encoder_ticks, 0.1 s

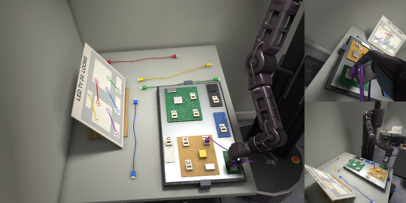R joints 32 6 -60 52 -9 -79 123, 502 -108 72, 15 0 -99, 40 -92 6, 5, tips 6 26 103, 14 48 106, 5 38 53, -9 36 47, -19 36 42. Torso joints 926. Base. Camera 1019 -71 1040, -50 -38 -78, -55 83 -6
2407,2114,1363,2639,1946,1150,3450,5,6,26,103,14,48,106,5,38,53,-9,36,47,-19,36,42,926,0,0,2048

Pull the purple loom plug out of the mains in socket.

2414,2110,1375,2610,1972,1177,3428,0,17,61,86,21,13,83,5,38,53,-9,36,47,-18,35,43,926,0,0,2048
